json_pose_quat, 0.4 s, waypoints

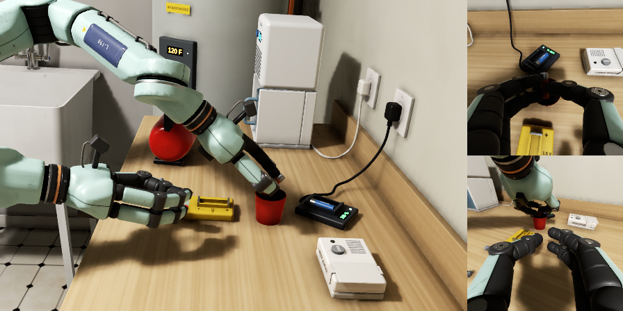R 450 603 84, 43 87 -25, 90 -44 -1, 8, tips 0 -16 177, 15 14 178, -15 15 178. L 515 788 76, 47 57 -67, 78 -63 0, 6, tips 0 14 159, 15 -14 162, -15 -14 161. Camera 982 137 460, -61 70 -38, 73 68 6
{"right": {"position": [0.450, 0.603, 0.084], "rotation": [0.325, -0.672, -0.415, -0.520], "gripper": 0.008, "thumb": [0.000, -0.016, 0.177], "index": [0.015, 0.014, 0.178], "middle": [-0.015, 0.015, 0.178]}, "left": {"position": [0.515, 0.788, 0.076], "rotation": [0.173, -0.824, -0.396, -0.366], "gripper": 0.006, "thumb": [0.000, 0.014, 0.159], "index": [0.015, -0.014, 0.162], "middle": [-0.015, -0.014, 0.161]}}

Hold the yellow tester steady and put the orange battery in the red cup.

{"right": {"index": [0.015, 0.015, 0.179], "middle": [-0.015, 0.015, 0.179]}, "left": {"position": [0.515, 0.788, 0.074], "rotation": [0.177, -0.824, -0.394, -0.367], "gripper": 0.000, "thumb": [0.000, -0.007, 0.143], "index": [0.015, 0.005, 0.150], "middle": [-0.015, 0.005, 0.150]}}
